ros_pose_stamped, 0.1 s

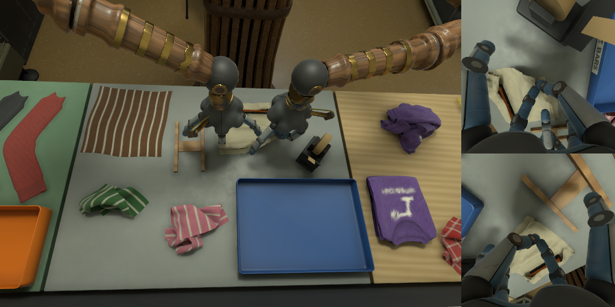R 525 -100 75, 0 5 -100, -100 0 0, 0, tips 0 -8 178, 120 0 175, 0 8 179, -120 0 175. L 518 90 73, 0 0 -100, 80 60 0, 0, tips 0 9 180, 116 0 177, 0 -8 180, -115 0 177. Base. Camera 890 -125 800, -37 7 -93, 1 100 7
right_pose: {position: {x: 0.5254, y: -0.1000, z: 0.0747}, orientation: {x: -0.706, y: 0.708, z: 0.017, w: 0.019}}
right_gripper: {position: 0.0000}
right_thumb: {thumb_x: 0.0000, thumb_y: -0.0084, thumb_z: 0.1781}
right_index: {index_x: 0.1203, index_y: 0.0001, index_z: 0.1751}
right_middle: {middle_x: 0.0001, middle_y: 0.0079, middle_z: 0.1789}
right_ring: {ring_x: -0.1201, ring_y: 0.0001, ring_z: 0.1750}
left_pose: {position: {x: 0.5183, y: 0.0903, z: 0.0733}, orientation: {x: -0.448, y: -0.894, z: -0.001, w: 0.001}}
left_gripper: {position: 0.0000}
left_thumb: {thumb_x: 0.0000, thumb_y: 0.0089, thumb_z: 0.1804}
left_index: {index_x: 0.1162, index_y: 0.0000, index_z: 0.1765}
left_middle: {middle_x: 0.0000, middle_y: -0.0084, middle_z: 0.1798}
left_ring: {ring_x: -0.1153, ring_y: 0.0000, ring_z: 0.1767}
base: {forward: 0.0000, left: 0.0000, turn_left: 0.000}

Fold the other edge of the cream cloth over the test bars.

right_pose: {position: {x: 0.5300, y: -0.1018, z: 0.0724}, orientation: {x: -0.711, y: 0.703, z: 0.012, w: 0.014}}
right_gripper: {position: 0.0261}
right_thumb: {thumb_x: 0.0000, thumb_y: -0.0241, thumb_z: 0.1786}
right_index: {index_x: 0.1389, index_y: 0.0001, index_z: 0.1630}
right_middle: {middle_x: 0.0001, middle_y: 0.0256, middle_z: 0.1794}
right_ring: {ring_x: -0.1371, ring_y: 0.0001, ring_z: 0.1643}
left_pose: {position: {x: 0.5184, y: 0.0905, z: 0.0734}, orientation: {x: -0.448, y: -0.894, z: -0.001, w: 0.001}}
left_gripper: {position: 0.0002}
left_thumb: {thumb_x: 0.0000, thumb_y: -0.0191, thumb_z: 0.1616}
left_index: {index_x: 0.1161, index_y: 0.0000, index_z: 0.1764}
left_middle: {middle_x: 0.0000, middle_y: 0.0280, middle_z: 0.1515}
left_ring: {ring_x: -0.1152, ring_y: 0.0000, ring_z: 0.1766}
